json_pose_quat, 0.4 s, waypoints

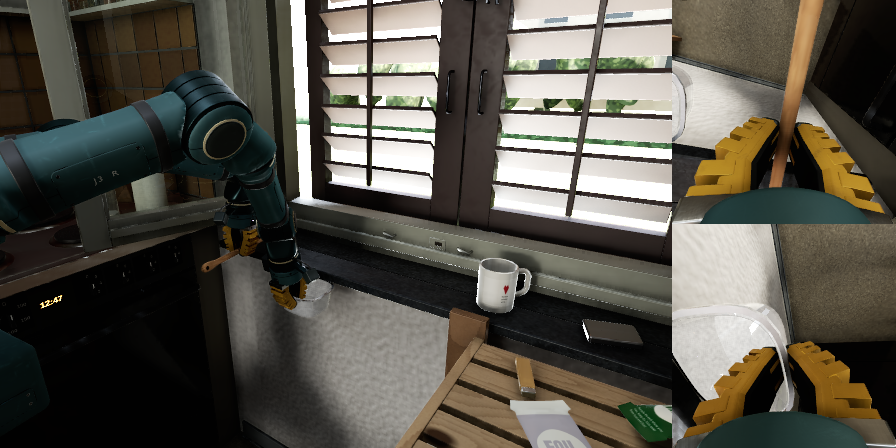R 656 -244 -22, 22 2 -98, -97 12 -21, 1. L 687 -75 56, -3 9 -100, -3 100 9, 9. Camera -41 -759 454, 82 47 -33, 49 -87 -2
{"right": {"position": [0.656, -0.244, -0.022], "rotation": [0.087, -0.660, 0.743, -0.066], "gripper": 0.001}, "left": {"position": [0.687, -0.075, 0.056], "rotation": [0.015, 0.014, -0.999, -0.045], "gripper": 0.009}}

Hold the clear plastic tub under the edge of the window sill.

{"right": {"gripper": 0.000}, "left": {"position": [0.693, -0.077, 0.056], "rotation": [0.010, -0.109, -0.993, -0.032], "gripper": 0.003}}
